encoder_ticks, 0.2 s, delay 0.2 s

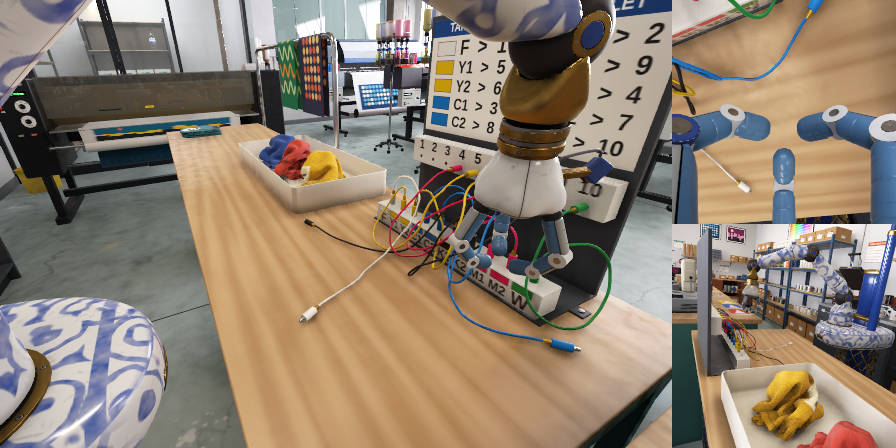R joints 12 42 -3 73 9 61 121, 629 -110 959, 9 8 -99, -75 -65 -12, 24, tips 0 -20 133, 17 10 132, -17 10 132. Torso joints 528. Base. Camera 290 -327 1190, 41 80 -44, 88 -47 -3
2181,2530,2011,2876,2154,2748,3422,24,0,-20,133,17,10,132,-17,10,132,528,0,0,2048

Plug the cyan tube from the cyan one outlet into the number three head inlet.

2180,2529,2011,2876,2153,2747,3423,24,0,-19,133,17,9,132,-17,10,132,528,-1,-45,2048
